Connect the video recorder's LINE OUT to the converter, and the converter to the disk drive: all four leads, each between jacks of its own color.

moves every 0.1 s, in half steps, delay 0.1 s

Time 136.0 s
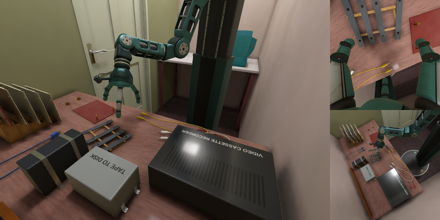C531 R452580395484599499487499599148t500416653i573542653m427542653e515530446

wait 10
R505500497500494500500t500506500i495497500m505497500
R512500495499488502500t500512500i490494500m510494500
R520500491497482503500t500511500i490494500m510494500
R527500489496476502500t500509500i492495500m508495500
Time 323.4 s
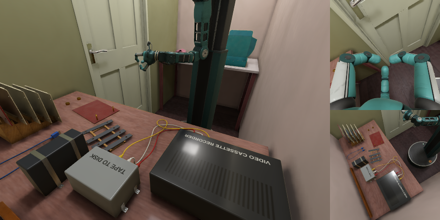C531 R455567519430549553567569525023t500480636i517510636m483510636e562550530

hold
hold
hold
hold
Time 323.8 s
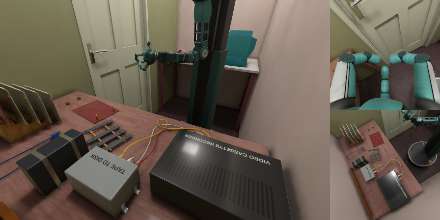C531 R455567519430549553567570525023t500480636i517510636m483510636e562550530

B500500500
Rt500495505i505503505m496502505
Rt500481514i520511515m481511515
Rt500458517i540523517m461523517
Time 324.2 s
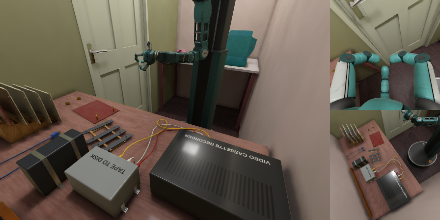C531 R455567519430549553567570525037t500473643i523514643m477513643e562550530

Rt500449511i548527510m452528510
Rt500461503i533519502m466520502
Rt500476497i519511497m481511497
Rt500490498
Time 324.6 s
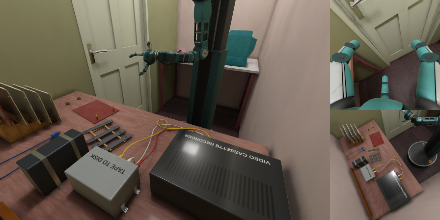C531 R455567519430549553567570525147t500418653i571541653m429541653e562550530

hold
hold
hold
R501498498507498501500t500508500i496498500m503498500
R502498494514496501500t500512500i491495500m508495500
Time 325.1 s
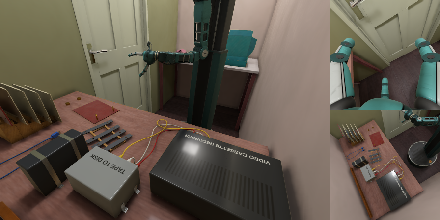C531 R455567519430548553567569525148t500416653i572542652m428542653e562550530

R505498491522494502500t500511500i490494500m510494500
R505496488529494503500t500508500i490494500m509495500
R507494485539492503500t500505500i490494500m509495500
R510494482547490505500t500504500i490494500m509495500
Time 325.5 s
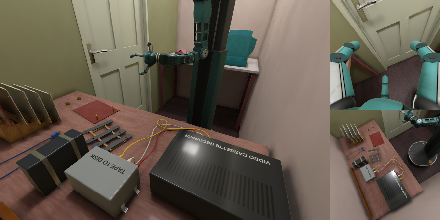C531 R456566517427536558565564541123t500431653i560535653m439535653e562549531

R511494480552490506500t500505500i490494500m509495500
R513494477555490506500t500507500i490494500m509495500
R513494475555490506500t500508500i490494500m509495500
R513494475553490508500t500508500i490494500m510494500
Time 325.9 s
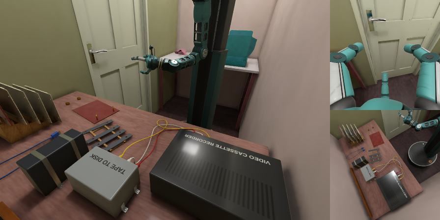C531 R459564512421505561557541571097t500439653i546527653m452528653e561549532

R514494473555490509500t500508500i490494500m510494500
R519496471555490509500t500508500i490494500m510494500
R518498468555492509500t500508500i489494500m510494500
R520498467556492510500t500509500i489494500m511494500
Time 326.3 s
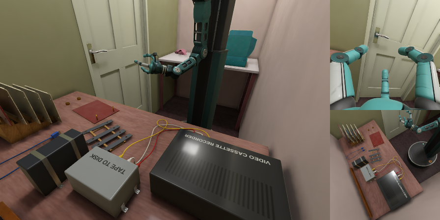C531 R462562505418475551549511586071t500449653i534520653m464521653e561549532

R521498465555494512500t500512500i489494500m511494500
R522500464554494513500t500513500i489494500m511493500
R520500460554494513500t500513499i489494499m511493499
R522502458554496513500t500514499i495497499m511494499
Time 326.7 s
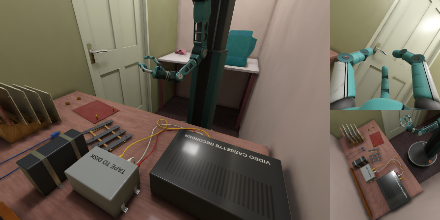C531 R467561496419449530546479586041t500465653i521512653m477513653e561549532

R524502455554496516500t500513500i495497500m505497500
R525504453553494518500t500512500m504498500
R525506451552496519500t500502499i495497499m505497499
R526506449553496520500t500509495i486492493m514492493
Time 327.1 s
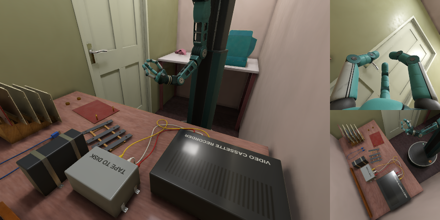C531 R472561487426434507547455576023t500478653i516509653m483510653e560550531

R526506446553496520500t500502499i498499499m501499499
R525506445553496520500t500507498i495497497m505497497
R524506442552494522500t500509497i492495495m508495495
R524508442551494524500t500510496i489494494m511494494
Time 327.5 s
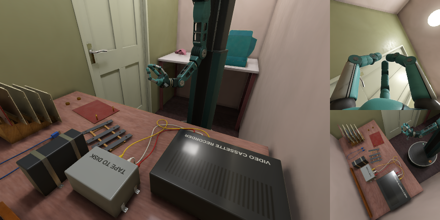C531 R479562472439426472555435552004t500486649i507504648m493504648e560550531

R524508439551494524500t500495504i509505505m492505505
R522508438551494524500t500492505
R524508439551494526500
R524506439551494526500i504502501m496502501
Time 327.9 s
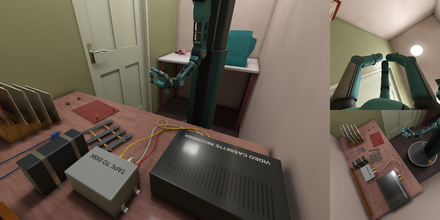C531 R484564459453431445565431532016t500483652i514508652m487508652e560550531

R521506440551492526500
R523506441549492525500
R521506443548492527500
R523506444550488528500
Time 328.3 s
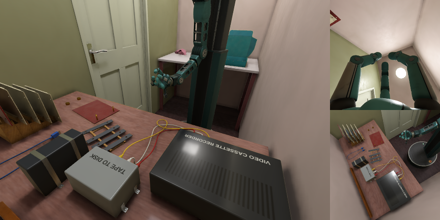C531 R490567444471452417579439508020t500482653i516509652m484509652e561549532

R522504448550488528500
R523502454548488527500
R526500459549486525500
R526500465549486525500
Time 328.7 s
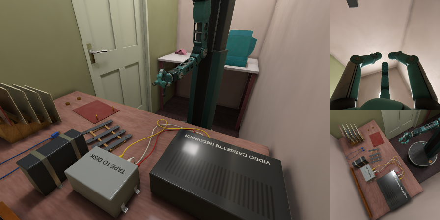C531 R495568433487482403590456496020t500482653i516509652m484509652e562549534

R526498472548484527500
R528496479547484525500
R533494485548482524500
R534494494549482525500
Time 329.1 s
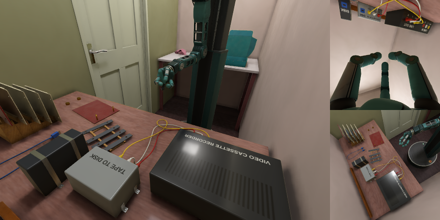C531 R501568428498512401596474495020t500482653i516509652m484509652e561549535

R536492501548480524500
R536490506548480524500
R537490512548478524500
R539490516546478523500
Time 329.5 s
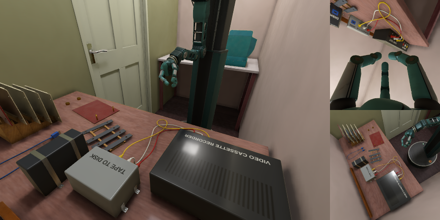C531 R509567429506548412600493503020t500482653i516509652m484509652e559549535

R539490522546478523500
R539490525548478524500
R541490529546476523500
R541488529548476521500
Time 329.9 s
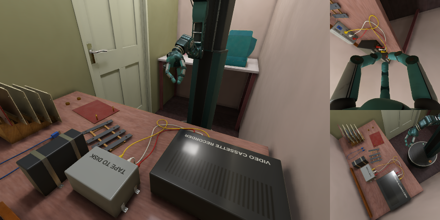C531 R519566436507579439597509522020t500482653i516509652m484509652e554550530

R540490527546478520500
R535492526542480519500
R529494521534484515500
R523494519527486512500
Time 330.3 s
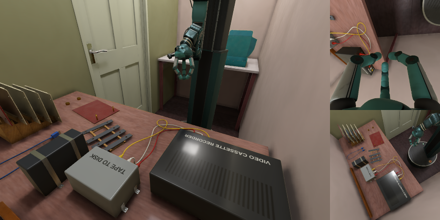C531 R526564443501594467591513540020t500482653i516509652m484509652e551551522

R517494514519490508500
R511496509513494506500
R506500505507496504500
hold
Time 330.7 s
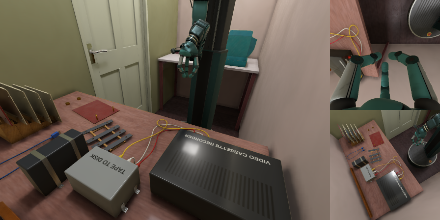C531 R529563445498597477588513546020t500482653i516509652m484509652e551550518

R500500500
hold
hold
B504500499
B511500497
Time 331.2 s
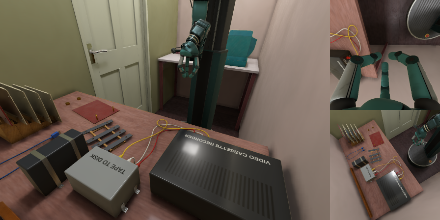C531 R529563445498597477588513546020t500482653i516509652m484509652e550550518

B519500495
R495502496501500498500 B527500492
B535500490
B542499488
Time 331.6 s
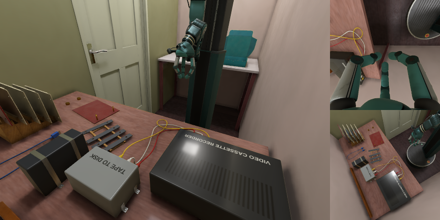C531 R519563438498597477588513545020t500482653i516509652m484509652e542550510

B548499487
B553499487
B558499487
B562499486
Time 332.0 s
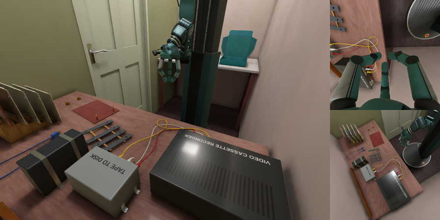C531 R498563424497597478590513541020t500482653i516509652m484509652e524550495

B565499485
B568499484
B570499484
B570499484
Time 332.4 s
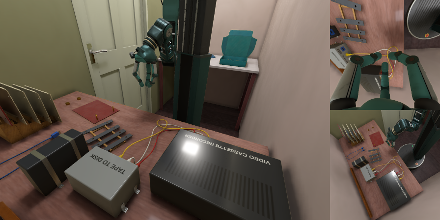C531 R467563406496597478592512536020t500482653i516509652m484509652e500550478

B570499484
B569499485
B567499485
B563499485
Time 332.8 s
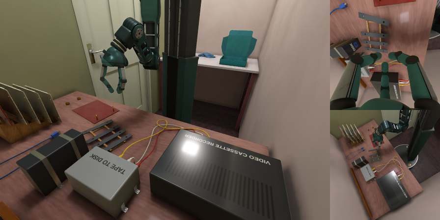C531 R439563390495597478594512532020t500482653i516509652m484509652e474550460

B559499486
B555499488
B550499489
B543499491
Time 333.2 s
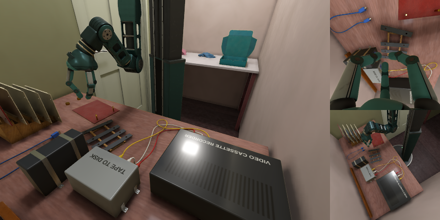C531 R415563379494597478595512528020t500482653i516509652m484509652e453550448

B536499493
B529500494
B522500496
B515500497
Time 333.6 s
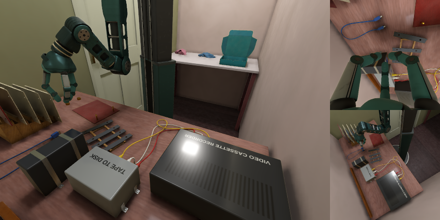C531 R404563374494597479596512526020t500482653i516509652m484509652e441550441

hold
hold
hold
hold
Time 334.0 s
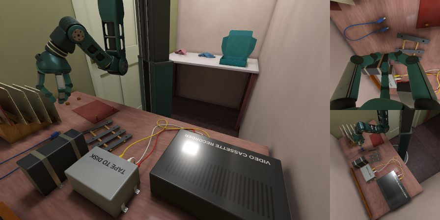C531 R404563374493597478596512526020t500482653i516509652m484509652e440550440

hold
hold
hold
hold
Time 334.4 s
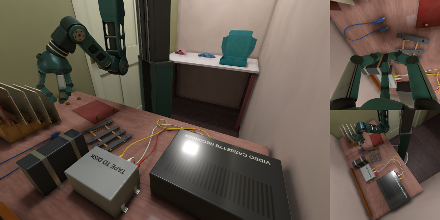C531 R403563374493597478596512526020t500482653i516509652m484509652e440550440

hold
R497508497504502498500
R491518495508502496500
R485528493515504494500
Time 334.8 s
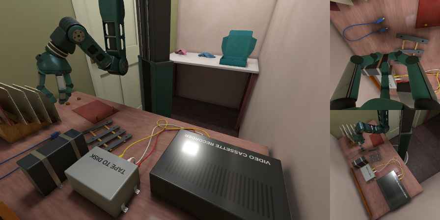C531 R403565373494598481596510526020t500482653i516509652m484509652e440550439

R482538490519504492500
R476548485525506489500
R471556484527508489500
R466558482530508489500
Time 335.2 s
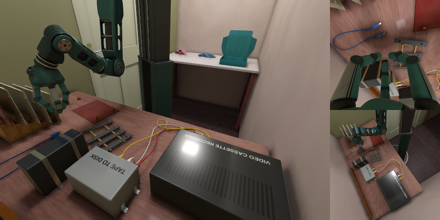C531 R397577371503600502598497521020t500482653i516509652m484509652e436549429

R464560481530506489500
R466560482530506489500
R469558485527508489500
R475550487523506491500
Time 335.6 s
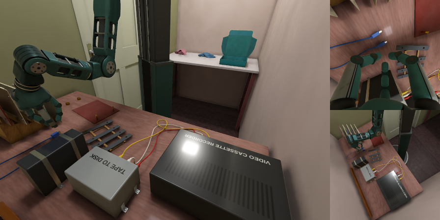C531 R390590368513596524598484514020t500482653i516509652m484509652e428545416

R482540490519504492500
R488528493514504496500
R493518496508502499500
R497510500
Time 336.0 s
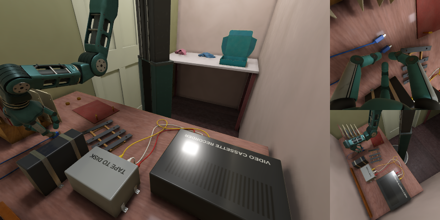C531 R388595366516593533597480510020t500482653i516509652m484509652e424541409

R500504500501500498500
R500502500
hold
hold
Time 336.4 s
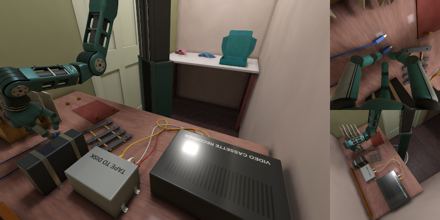C531 R388596366517593534597479510020t500482653i516509652m484509652e424541408

R505506509
R509514520
R512524526502502501500
R511528525
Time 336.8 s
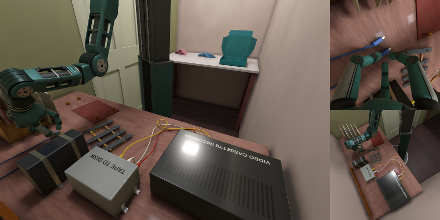C531 R390600371517593534597479509020t500482653i516509652m484509652e426542412

R507528516500500500500
R501524506t500503500i498499500m502499500
R500514500t500503499i497499499m503498499
R501504496500500503500t500506498i493496497m507496497
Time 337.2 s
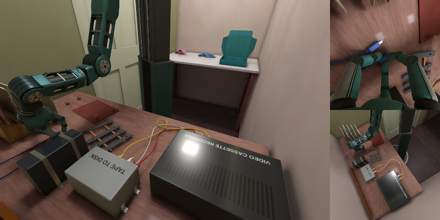C531 R390604372517593534597479509017t500484652i515508652m486508652e427543414

R505500494506500518500t500501500i499500500m501500500
R509502495513500531500t500503499i497499499m503498499
R514502496516500537500t500506497i495497497m507496496
R515502494515500536500t500508496i493496496m508495495
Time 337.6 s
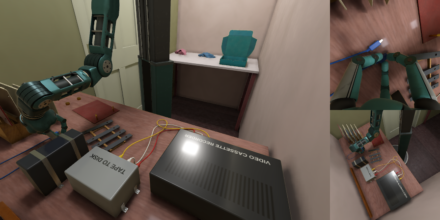C531 R391604371499591541600498508011t500485652i511507651m488507651e430543411

R512502495515500533500t500505498i496498498m505497498
R509502495514500530500t500504499i497498499m503498499
R508502496509500520500t500504498i497498498m504498498
R506502499502500510500t500503499i497498499m503498499
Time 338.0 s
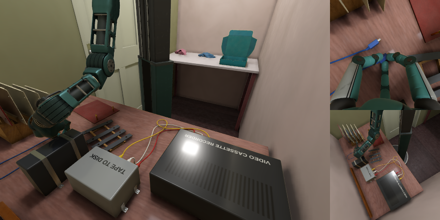C531 R393604370479585549598518509010t500486652i510506650m488507651e434541406

R509500502492496504500t500501499i501500500m501499499
R513498503481492498500t500499500i503502501m499500500
R513498503472490490500t500499500
R510498503466492485500
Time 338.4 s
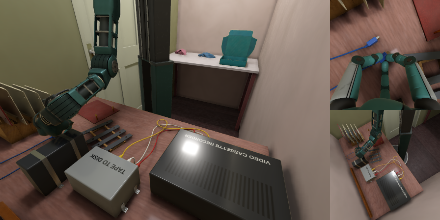C531 R396604370480592534598517512012t500484652i511506650m487507651e436545415

R509498502466494482500i502501501
R509500502468494482500
R507500501473496483500
R506498499477498484500t500499500
